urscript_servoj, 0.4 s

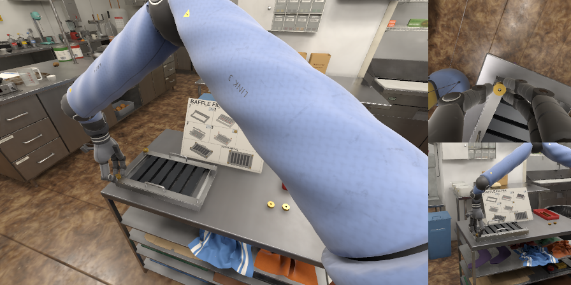R joints 119 -19 -134 77 -42 37 -160, 762 306 64, 0 0 -100, 99 -15 0, 19, tips 0 -24 176, 15 17 178, -15 17 178. Torso joints 652. Head -9 35. Camera 144 -13 634, 80 -13 -58, -15 -99 0
servoj([2.0735, -0.3311, -2.3317, 1.3418, -0.7272, 0.6520, -2.7841])
rq_move(224)
set_thumb([0.000, -0.024, 0.176])
set_index([0.015, 0.017, 0.178])
set_middle([-0.015, 0.017, 0.178])
set_torso([0.652])
set_head([-0.1539, 0.6174])

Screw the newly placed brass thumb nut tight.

servoj([1.9961, -0.2787, -2.2034, 1.3178, -0.9160, 0.5699, -2.2263])
rq_move(253)
set_thumb([0.000, -0.013, 0.172])
set_index([0.015, 0.010, 0.175])
set_middle([-0.015, 0.009, 0.175])
